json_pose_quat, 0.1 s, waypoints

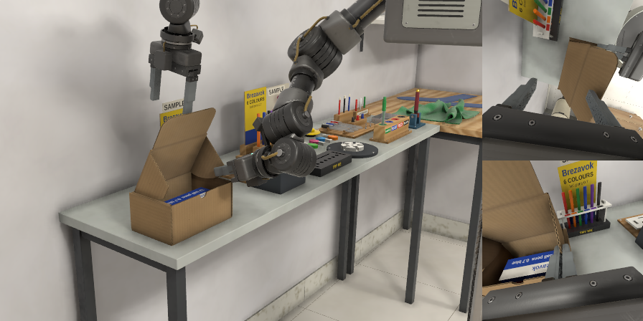R 500 22 114, 90 -27 -33, -28 -96 0, 2. L 590 82 280, 16 -5 -99, -94 28 -17, 90. Base. Camera -23 1189 537, 36 -88 -30, -93 -38 0
{"right": {"position": [0.500, 0.022, 0.114], "rotation": [0.083, 0.807, -0.117, 0.572], "gripper": 0.002}, "left": {"position": [0.590, 0.082, 0.280], "rotation": [0.052, -0.594, 0.800, -0.069], "gripper": 0.090}, "base": [0.000, 0.000, 0.000]}

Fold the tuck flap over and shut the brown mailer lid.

{"right": {"position": [0.500, 0.023, 0.115], "rotation": [0.082, 0.808, -0.120, 0.571]}, "left": {"position": [0.564, 0.091, 0.253], "rotation": [0.053, -0.598, 0.797, -0.070]}, "base": [0.000, 0.000, -0.001]}
